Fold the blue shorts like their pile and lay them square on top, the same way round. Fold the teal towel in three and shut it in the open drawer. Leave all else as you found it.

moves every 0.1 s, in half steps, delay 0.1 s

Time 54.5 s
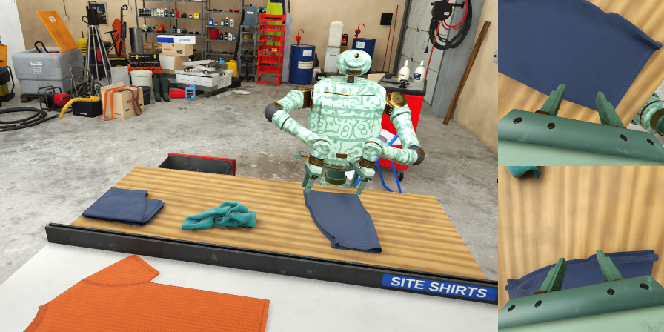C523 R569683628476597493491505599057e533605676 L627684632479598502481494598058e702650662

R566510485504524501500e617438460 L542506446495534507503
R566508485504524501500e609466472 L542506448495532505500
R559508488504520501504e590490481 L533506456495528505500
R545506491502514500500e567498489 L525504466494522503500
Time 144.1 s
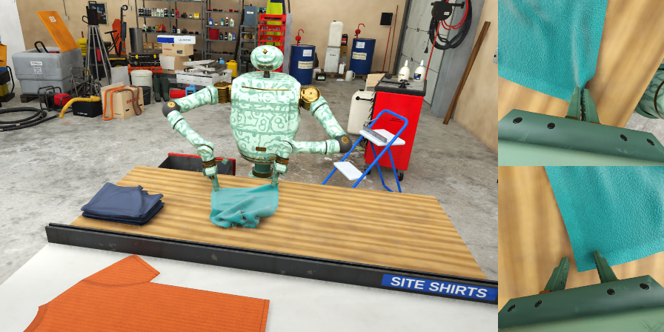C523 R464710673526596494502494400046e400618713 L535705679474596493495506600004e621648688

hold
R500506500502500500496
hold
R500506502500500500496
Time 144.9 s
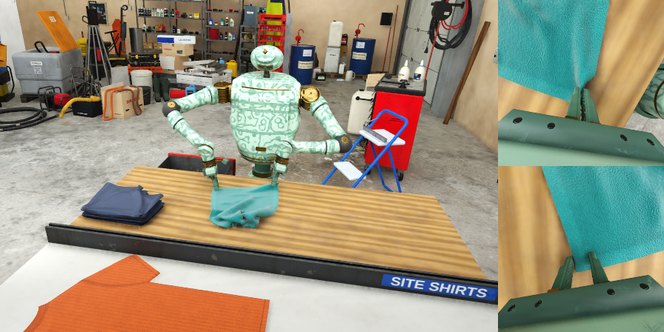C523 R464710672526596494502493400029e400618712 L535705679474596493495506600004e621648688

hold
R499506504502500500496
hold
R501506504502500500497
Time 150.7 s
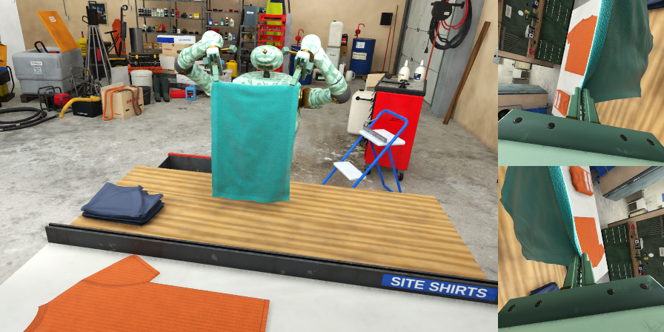C523 R469561615515563424491424436004e420560707 L541562605464563431509576564004e605579668

L500500502498500500500
R500498502498500500500
hold
hold
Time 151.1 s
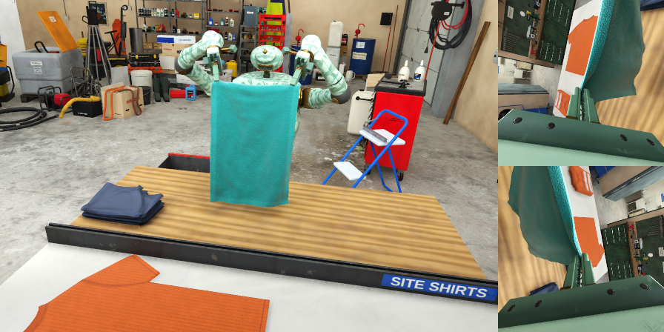C523 R469561615515562423491424436004e420560707 L541562605464562430509577564004e605580668

hold
E500488
E502462
E503432
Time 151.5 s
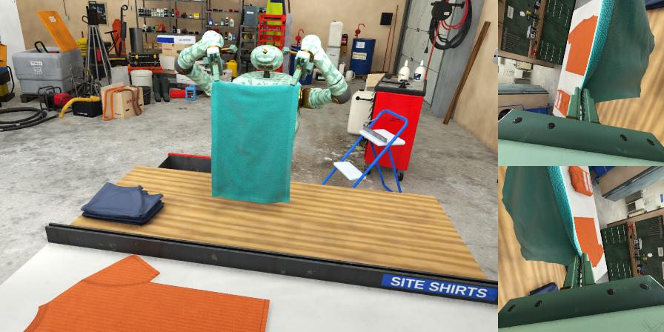C523 R469561615515562423491423436004e420560707 L541562605464562431509576564004e605580667

E505412
E505413
E504435
hold
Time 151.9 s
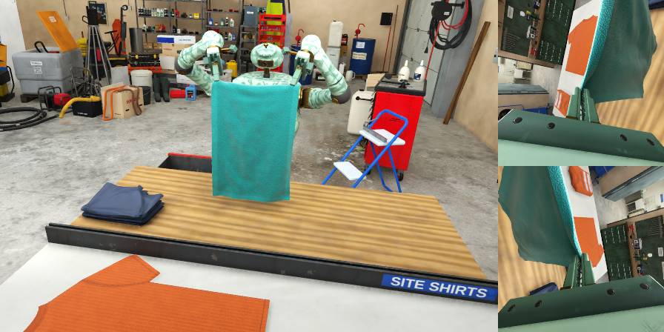C523 R469561615515562423491423436004e420560707 L541562605464562431509576564004e605580667

hold
hold
hold
hold
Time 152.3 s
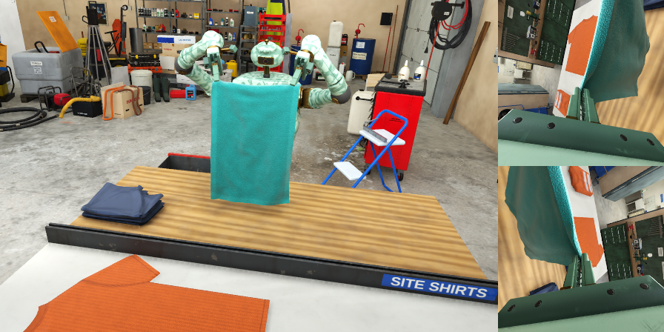C523 R469561615515562423491423436004e420560707 L541562605464562431509576564004e605580667

hold
hold
hold
hold
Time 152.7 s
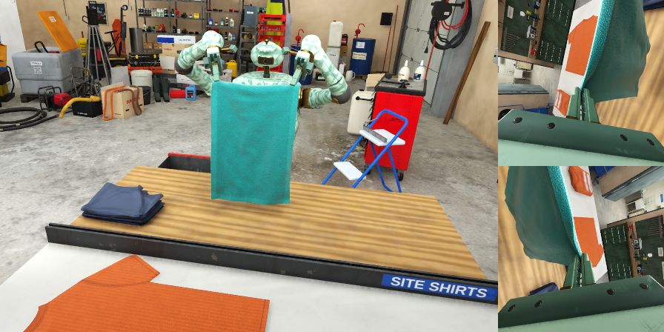C523 R469561615515562423491423436004e420560707 L541562605464562431509576564004e605580667

hold
hold
hold
hold
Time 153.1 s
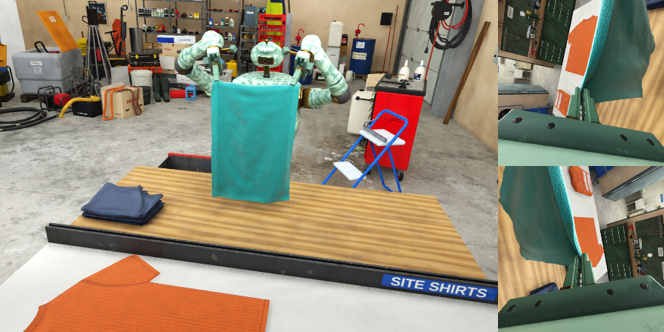C523 R469561615515562423491423436004e420560707 L541562605464562431509576564004e605580667

hold
hold
hold
hold
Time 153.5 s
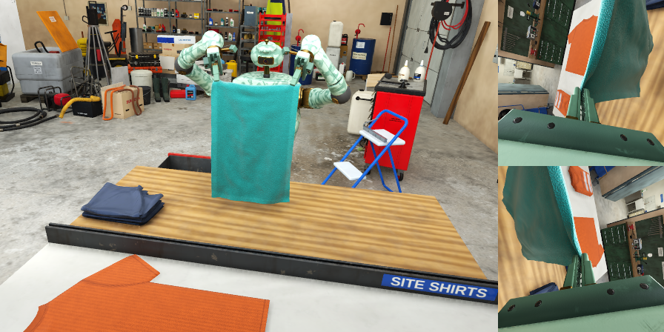C523 R469561615515562423491423436004e420560707 L541562605464562431509576564004e605580667

hold
hold
hold
hold
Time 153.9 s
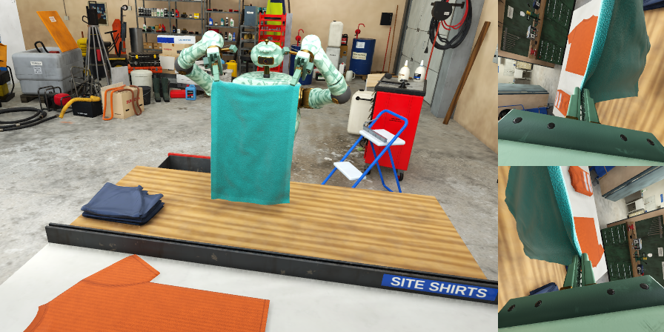C523 R469561615515562423491424436004e420560707 L541562605464562431509576564004e605580667

hold
hold
hold
hold
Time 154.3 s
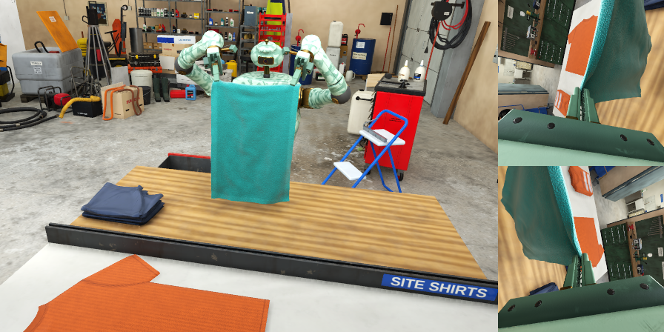C523 R469561615515562423491423436004e420560707 L541562605464562431509576564004e605580667

hold
hold
hold
hold
